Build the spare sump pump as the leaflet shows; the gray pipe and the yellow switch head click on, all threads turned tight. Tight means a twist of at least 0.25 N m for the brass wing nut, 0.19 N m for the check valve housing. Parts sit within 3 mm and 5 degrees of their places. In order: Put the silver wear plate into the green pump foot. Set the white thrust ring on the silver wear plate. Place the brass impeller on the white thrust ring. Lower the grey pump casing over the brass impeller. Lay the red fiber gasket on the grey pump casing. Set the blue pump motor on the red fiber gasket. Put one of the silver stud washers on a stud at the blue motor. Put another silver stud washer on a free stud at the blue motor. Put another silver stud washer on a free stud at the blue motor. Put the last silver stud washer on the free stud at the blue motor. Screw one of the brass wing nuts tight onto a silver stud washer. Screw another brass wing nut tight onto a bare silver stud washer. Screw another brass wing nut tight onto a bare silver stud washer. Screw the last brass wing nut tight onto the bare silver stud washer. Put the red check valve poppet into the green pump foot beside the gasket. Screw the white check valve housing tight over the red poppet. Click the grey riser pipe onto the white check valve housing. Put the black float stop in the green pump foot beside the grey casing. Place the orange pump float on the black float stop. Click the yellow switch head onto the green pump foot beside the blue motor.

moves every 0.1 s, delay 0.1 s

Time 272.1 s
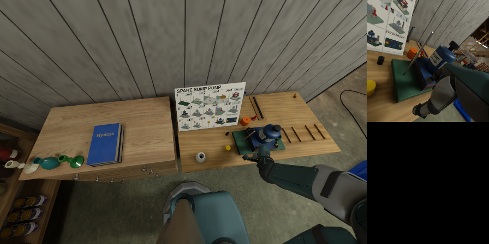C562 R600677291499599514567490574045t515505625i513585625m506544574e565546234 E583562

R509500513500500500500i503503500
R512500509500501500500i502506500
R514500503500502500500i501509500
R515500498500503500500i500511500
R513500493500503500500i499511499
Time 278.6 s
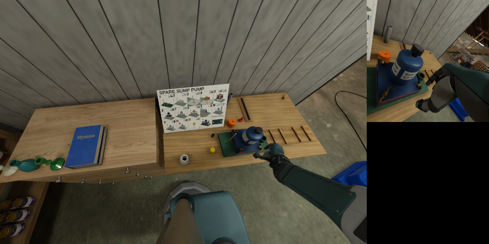C562 R603660288500599514570490570028t515517625i515577626m506544574e554537220 E583562

B561500500
B566500500
B568500500
B571500500
B573500501
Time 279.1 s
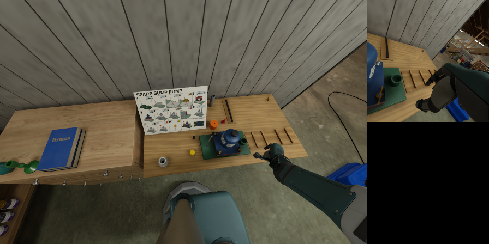C562 R603660288499599514570490570028t515517625i515577626m506544574e553537220 E583562

B576500501
B577500501
B578500500
B578500500
B578500501
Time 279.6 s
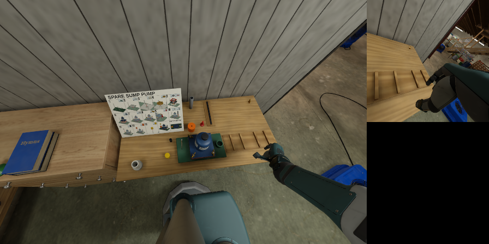C562 R603660288499599514570490570028t515517625i515577626m506544574e553537220 E583562

B578500501
B576500501
B575500500
B573500500
B570500500
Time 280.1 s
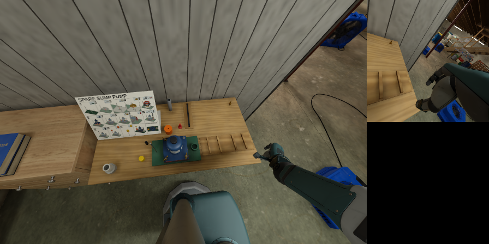C562 R603660288499599514570490570028t515517625i515577626m506544574e553537220 E583562

B567500501
B563500501
B560500500
B556500500
B551500500
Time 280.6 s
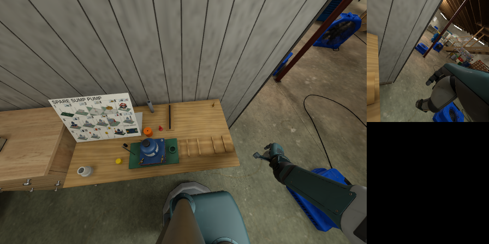C562 R603660288499599514570490570028t515517625i515577626m506544574e554537220 E583562

B546500501
B540500500
B535500500
B530500500
B524500500
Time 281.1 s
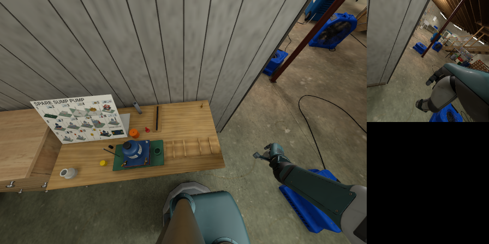C562 R603660288499599514570490570028t515517625i515577626m506544574e555537220 E583562

B518500500
B511500500
B506500501
B501500507
B500500520
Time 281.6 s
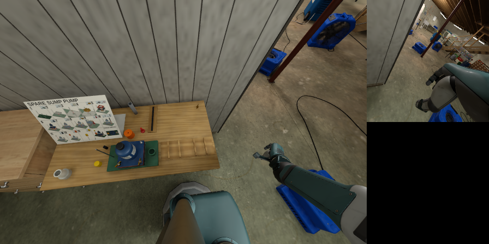C562 R603660288499599514570490570028t515517625i515577626m506544574e556537220 E583562

B499500536
B500500552
R499500500 B500500563
B500500571
B500500573
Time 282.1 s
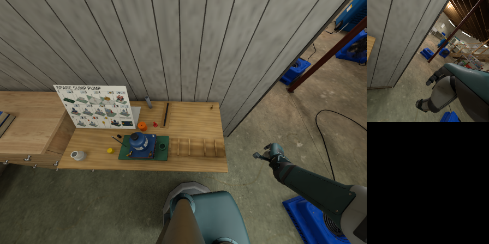C562 R603660288499599514570490570028t515517625i515577626m506544574e557537219 E583562

B500500571
B500500564
B500500554
B500500541
R501500500 B500500525
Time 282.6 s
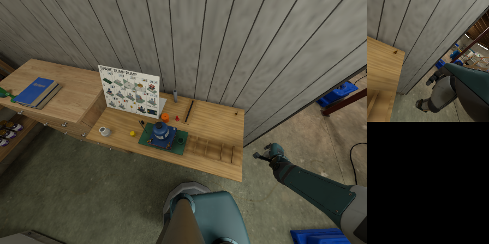C562 R603660288499599514570490570028t515517625i515577626m506544574e557537219 E583562

hold
R501500499
hold
hold
hold
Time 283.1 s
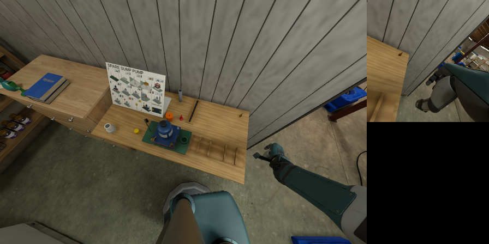C562 R603660288500599514570490570028t515517625i515577626m506544574e557537220 E583562

R500501508499498500500
R501502517499496499500
R502503530498493499500
R502504541497491498500
R501505550497490498500
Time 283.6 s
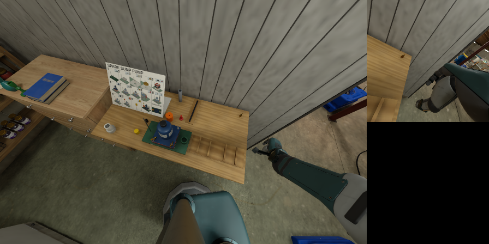C562 R604661296500599511565491575028t515517625i515577626m506544574e558539224 E583562

R501505554497490498500
R501505555497490498500
R501505556497489497500
R501506556497490497500
R501506556497490498500
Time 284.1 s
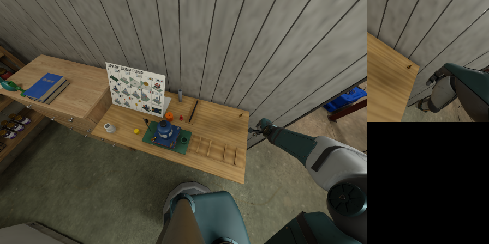C562 R605664324502600505550494587028t515517625i515577626m506544574e562548239 E583562

R501507556497491498500
R501508554497491497500
R500515552498491497500
R501522550498492497500
R501528543498494498500
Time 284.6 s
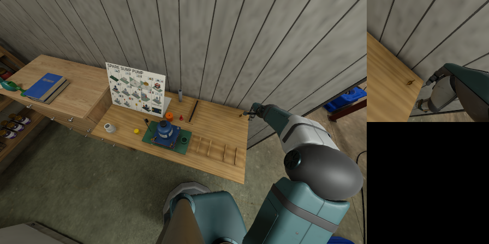C562 R606669351506600499535499594028t515517625i515577626m506544574e565565255 E583562

R501530535499495498500
R500526524500496498500
R500519514500498499500
R500510506
hold
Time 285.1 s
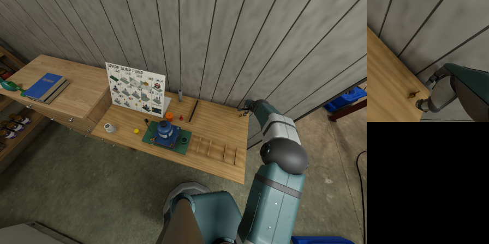C562 R606682365509600497528501596028t515517625i515577626m506544574e567586266 E583562

R500500500
hold
R501501500
R501508500
R500515500
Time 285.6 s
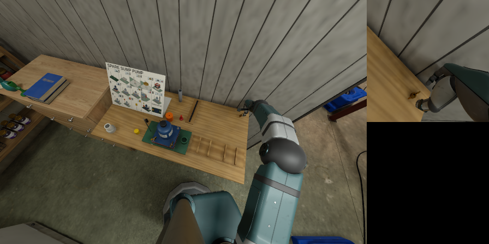C562 R606683365509600497528500596028t515517625i515577626m506544574e567587267 E583562

R500520501
R500522501
R500521500
R500517499
R500510499
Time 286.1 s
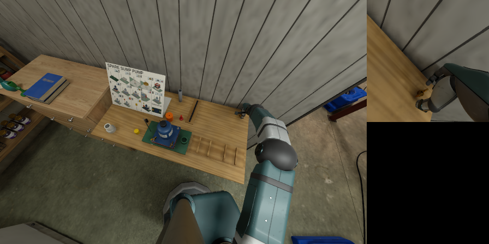C562 R606693366508600497528500596028t515517625i515577626m506544574e568594269 E583562

R500503500
hold
Rt500507500i500494500
hold
Rt500507500i500494500
Rt500505500i500494500
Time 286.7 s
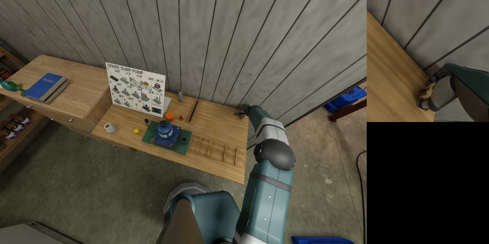C562 R606694366509600497528500596021t515522625i515573626m506544574e568595269 E583562

Rt500505500i500494500
Rt500505500i500494500
Rt500505500i500494500
Rt500505500i500493500
Rt500505500i501493500
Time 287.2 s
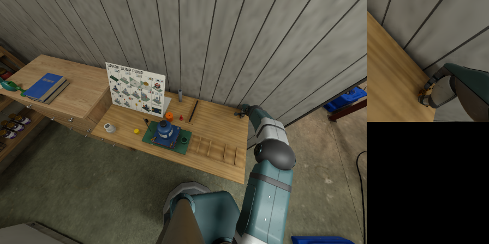C562 R606694366509600497528500596010t515529625i515564626m506544574e568595269 E583562

Rt500505500i501493500
Rt500503499i501495499
Rt500509497i501490496m500500498
Rt501516495i502486494m500500497
Rt502518494i503485494m500500497
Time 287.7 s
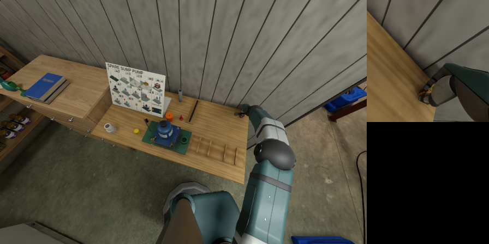C562 R606694366509600497528500596004t515532625i516558626m506544574e568595269 E583562

Rt502518494i503484494m500500497
Rm500500497
Rm500500497
hold
Rt502516495m500500497
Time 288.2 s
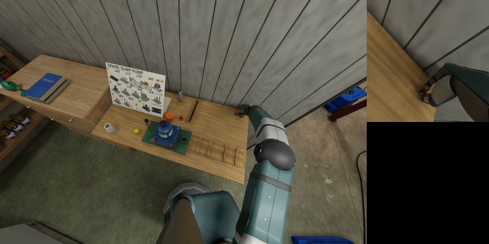C562 R606694366509600497528500596003t515533624i517558626m506544568e568595269 E583562

hold
Rm500500497
hold
R499500500t503517494m500500497
hold
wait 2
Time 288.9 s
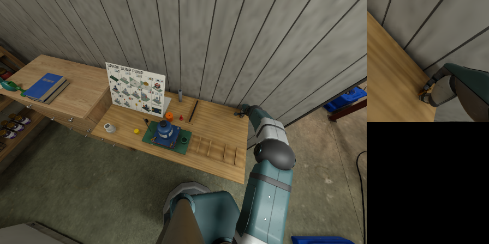C562 R606695366509600497528500596003t515533624i517558626m506544564e568595269 E583562

R500493499
R499486499
R494479498500499500500
R487474496500498500500
R480464494500497500500
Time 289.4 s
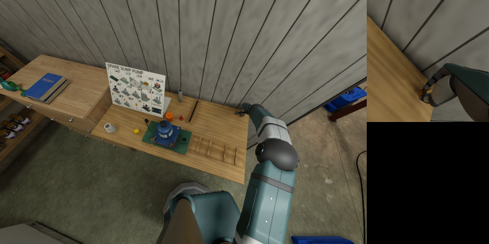C562 R605690365509600497528500596003t516533624i517558626m507544563e567591268 E583562

R474457492500497500500
R467458490500496500500
R461463489499495500500
R454474487499494500500
R449483486499493500500
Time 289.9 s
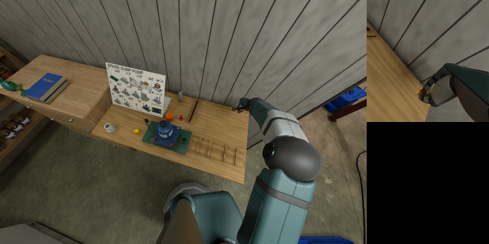C562 R591671361509600499521499598003t516533624i517558626m507544563e559571262 E583562

R446492484499492500500
R445497484499492500500
R445500485500492500500
R445500485500491500500
R444500484500491500500
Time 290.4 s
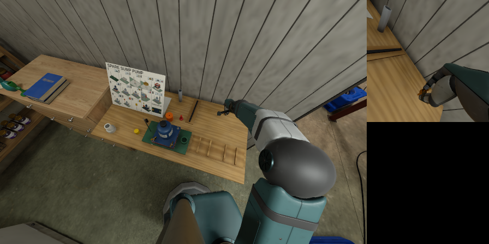C562 R565666353509600500507500600003t516533624i517558626m507544563e548559256 E583562

R444500484499491501500
R444500484499491501500
R444500484500490500500
R444500484500490500500
R444500484500490500500
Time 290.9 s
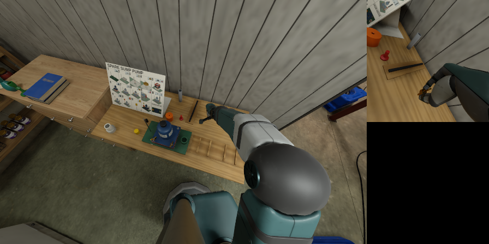C562 R537666345509600501491500600003t516533624i517558626m507544563e537553252 E583562

R444500484499490500500t503516495m500501499
R444500484499489500500
R444500484500489500500
R445500484500490501500
R450501485500491501500
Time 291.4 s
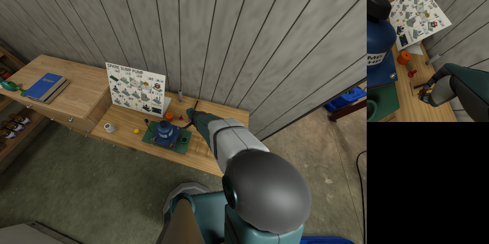C562 R509666337509600503472500596003t517533624i517558626m507545562e526550248 E583562

R458502488500492500500
R472508492500494500500
R485512495
R493510497
R497503499
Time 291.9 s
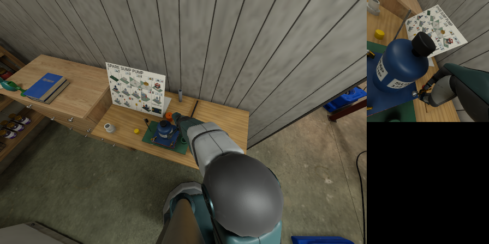C562 R492669332509600504461500592003t517533624i517558626m507545562e519551248 E583562

hold
R500499500500500500500
hold
R500501500501500501500
R501502501502501501500
R501502501
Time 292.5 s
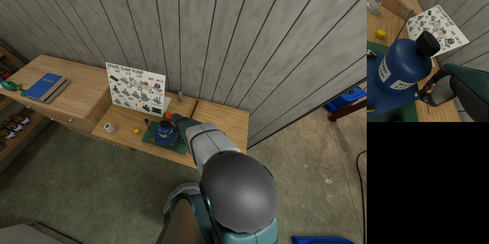C562 R491670332508600504461499592003t517533624i517558626m507545562e519552248 E583562

R501502501501501501500
R500503501
R501504500501500500500
R500504500
R500504500
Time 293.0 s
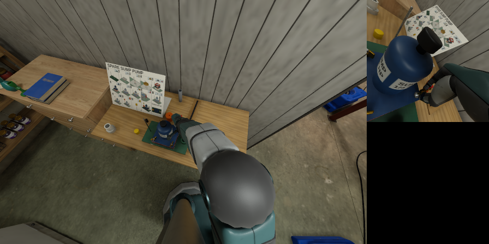C562 R491672332507600506462497592003t517533624i517558626m507545562e519553249 E583562

R500504500
R500504500
R500504499
R500504499
R500505499
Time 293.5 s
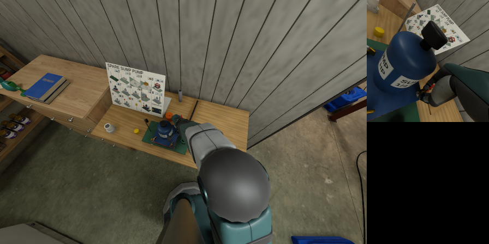C562 R491674332507600506461497592003t517533624i517558626m507545562e518554250 E583562

R500505500
hold
hold
hold
Rt501508498i501492498
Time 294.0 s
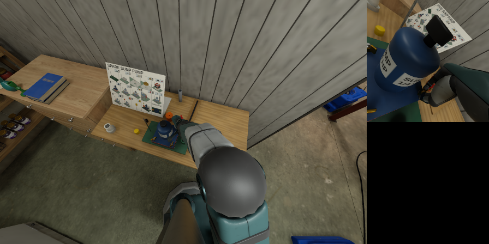C562 R491676332507600506461497592003t517533624i517558626m507545562e518555251 E583562

Rt500499500i500499500
Rt500498500i500502500
Rt500496500i500504500
Rt500492500i500510499m500500502
Rt499493500i499509499m500499507
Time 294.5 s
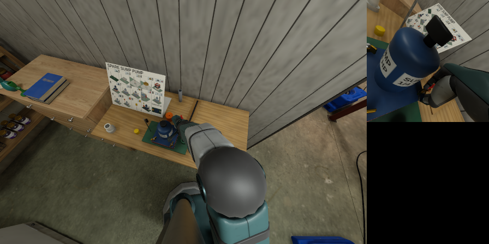C562 R491676332507600506461497592009t516529625i516562626m507545562e518555251 E583562

Rt499497500i499505500m500499506
Ri499501500m500500506
R500496500m500500506
R500489500m500500502
R500481499t500489500i500511500m500500502
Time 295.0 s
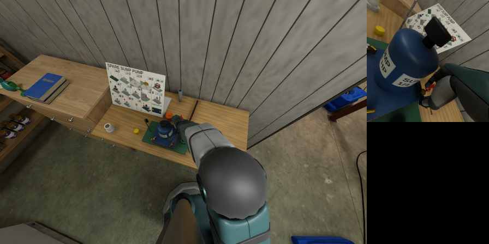C562 R491675332507600506461497592016t516525625i515569625m507544572e518555251 E583562

R500476498499501500500t500479500i500521500m500500502
R500477497499502502500i500518500
R499485495498505503500
R498493491496507505500
R497498488494509506500
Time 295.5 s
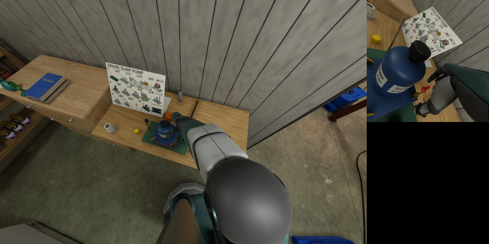C562 R491665331504600504466498594046t515505625i515589626m507544574e520549245 E583562

R497502487494510507500
R498505488494510506500
R498508491496508505500
R499511494497505503500
R499511496
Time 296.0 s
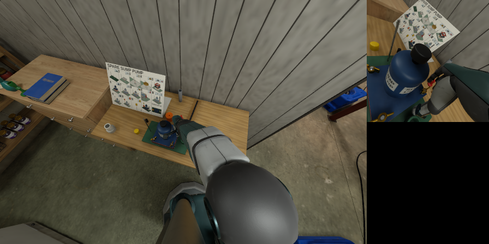C562 R489667325493600495481504598047t516504625i515589626m507544574e520548244 E583562

hold
hold
hold
R500504499
R500508499
R500511499
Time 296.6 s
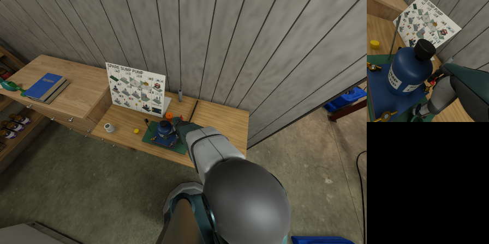C562 R489670324493600494482505598047t516504625i515589626m507544574e519549245 E583562

R501511501500501500500
R504508504
R508503507500502500500
R511500506500503500500
R513499503500503500500
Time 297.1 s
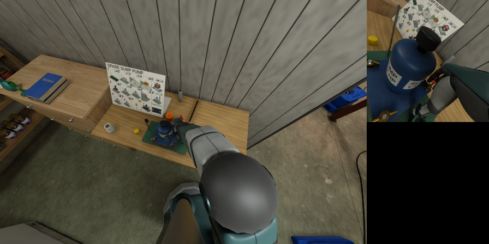C562 R491674325493600494483505598047t516504625i515589626m507544574e519552248 E583562

R513500498500503500500
R513500493
R511500489
R508500486i498499500
R503500485500500500500i498497500
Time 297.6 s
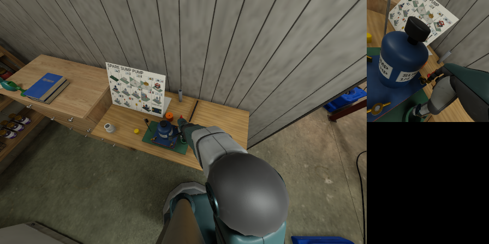C562 R496674324492600494487505599049t516504625i516592625m507544574e521551247 E583562

R499500486500499500500i498495500
R494500488500498500500i500494500
R490500490500497500500i501493501
R486500495500497500500i501493501
R484500500500497500500i502493501
